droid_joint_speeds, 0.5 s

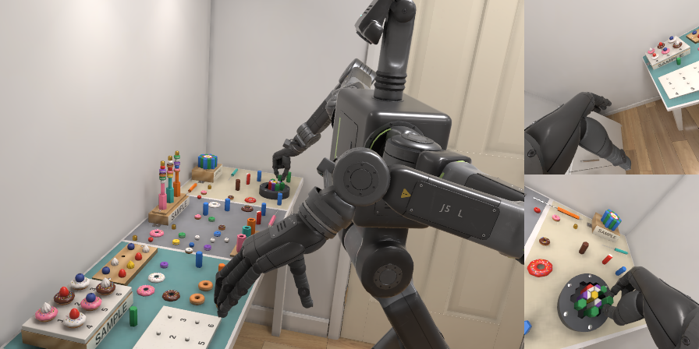R joints 59 113 -119 83 32 1 87, 97 -756 869, 0 0 -100, 68 -74 0, 4, tips 15 33 124, 16 59 126, 7 45 63, -10 42 56, -22 42 51. L joints 94 116 -79 133 87 -67 19, 276 438 1113, 0 0 -100, -100 0 0, 96, tips 15 12 123, 21 -106 124, 4 -106 125, -13 -107 122, -28 -104 102. Torso joints 367. Base. Camera 353 1010 1503, -10 -94 -33, -99 8 7

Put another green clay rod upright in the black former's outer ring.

[0.28, -0.05, -0.24, -0.09, -0.02, -0.01, -0.05, 1.00, 0.000, 0.000, 0.000, 0.000, 0.000, 0.000, 0.000, 0.000, 0.000, 0.000, 0.000, 0.000, 0.000, 0.000, 0.000, 0.00, 0.00, 0.00, 0.00, 0.00, 0.00, 0.00, 0.00, 0.000, 0.000, 0.000, 0.000, 0.000, 0.000, 0.000, 0.000, 0.000, 0.000, 0.000, 0.000, 0.000, 0.000, 0.000, 0.000, 0.000, 0.000, 0.000]
